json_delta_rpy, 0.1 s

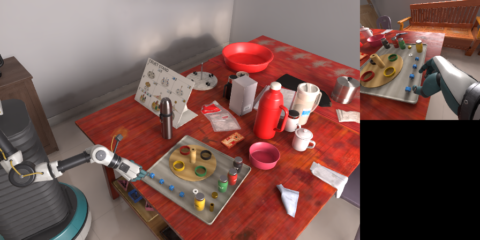R 541 -529 114, 64 15 -76, 24 -97 1, 26, tips 15 19 124, 15 75 125, 6 44 74, -10 40 66, -22 39 59. Base. Camera 243 -1341 1124, 40 66 -64, 85 -52 0

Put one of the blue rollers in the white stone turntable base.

{"arm": {"position": {"x": 4.1, "y": 3.3, "z": -12.2}, "rotation": {"roll": -0.1, "pitch": 0.3, "yaw": 1.9}, "grip": 0.26}}
